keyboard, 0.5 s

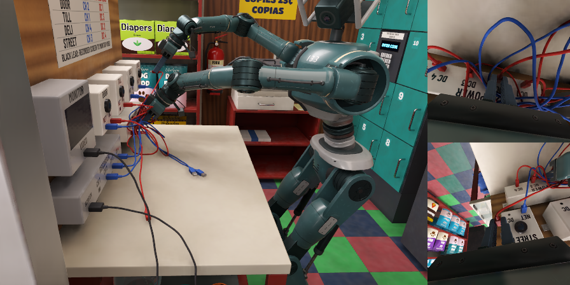R -223 205 1243, -57 82 -3, 5 0 -100, 11. L -254 371 1036, -67 74 -4, 6 1 -100, 11. Base. Camera 456, 1 38 92, 100 -4 0

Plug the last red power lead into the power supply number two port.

R> a15 f40 s25 x11 L> x11
